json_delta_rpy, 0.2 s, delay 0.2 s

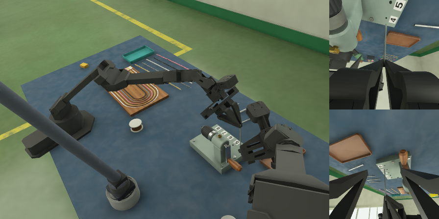R 319 -273 937, 27 50 -82, -89 46 -1, 60. L 363 -184 964, -1 -79 -61, 100 -1 -1, 3. Camera -186 -553 1581, 47 62 -62, 70 -69 -16

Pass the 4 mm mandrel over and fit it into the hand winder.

{"right": {"grip": 0.90}, "left": {"position": {"x": 0.0, "y": 0.0, "z": -2.1}, "rotation": {"roll": 0.1, "pitch": 0.0, "yaw": 0.0}, "grip": 0.00}}
